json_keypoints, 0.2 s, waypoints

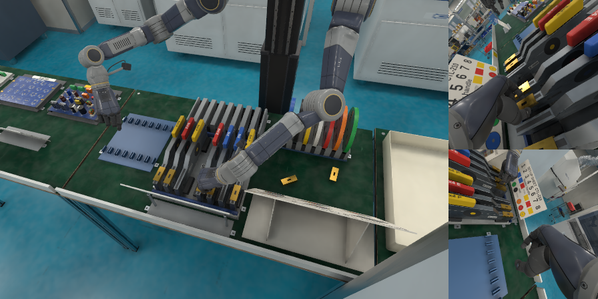R 444 -499 1012, 13 -13 -98, 71 71 0, 16, tips 15 25 124, 15 68 125, 6 43 74, -10 40 66, -21 39 59. L 535 -111 884, -1 0 -100, -1 100 0, 7, tips 15 -31 124, 15 -63 125, 6 -45 63, -10 -43 57, -22 -41 51. Base. Camera 935 117 1716, -55 -23 -80, -30 95 -7
{"right": {"points": [429.3, -483.8, 1129.6, 431.9, -511.6, 1011.5, 457.1, -486.3, 1011.5], "thumb": [14.6, 25.2, 123.9], "index": [15.2, 68.5, 125.3], "middle": [6.2, 43.3, 74.3], "ring": [-10.1, 40.4, 66.0], "little": [-21.2, 39.1, 59.4]}, "left": {"points": [536.0, -110.2, 1003.5, 534.9, -96.9, 883.5, 535.1, -124.3, 883.6], "thumb": [15.1, -31.4, 123.8], "index": [15.2, -62.8, 125.1], "middle": [6.4, -44.9, 63.4], "ring": [-9.8, -42.6, 56.6], "little": [-21.8, -41.4, 51.3]}, "base": [0.0, 0.0, 0.000]}

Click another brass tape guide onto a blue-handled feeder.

{"right": {"points": [429.2, -483.7, 1129.7, 431.9, -511.5, 1011.6, 456.9, -486.5, 1011.6], "thumb": [14.7, 25.0, 123.9], "index": [15.1, 67.4, 125.2], "middle": [6.1, 43.5, 74.5], "ring": [-10.1, 40.3, 65.2], "little": [-21.3, 39.3, 59.3]}, "left": {"points": [535.3, -110.3, 998.6, 534.1, -100.7, 878.6, 534.3, -120.7, 878.7], "thumb": [19.9, -66.7, 107.1], "index": [23.1, -27.1, 107.2], "middle": [6.3, -45.0, 63.7], "ring": [-10.0, -42.4, 56.7], "little": [-21.2, -40.9, 50.9]}, "base": [0.0, -0.1, 0.000]}
